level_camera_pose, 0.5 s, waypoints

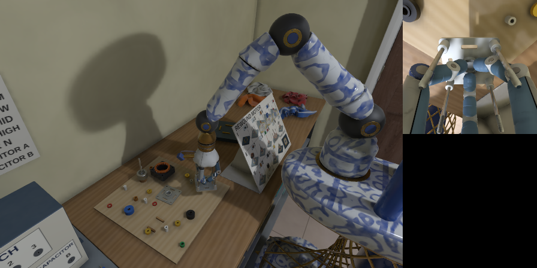R 13 592 621, -2 100 1, 41 0 91, 11, tips 0 -12 144, 13 7 145, -13 7 144. Base. Camera 681, 0 53 85, 100 0 0
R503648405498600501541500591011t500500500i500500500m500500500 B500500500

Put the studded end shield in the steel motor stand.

R504611408499600501547499588000t500512493i482491489m518490488
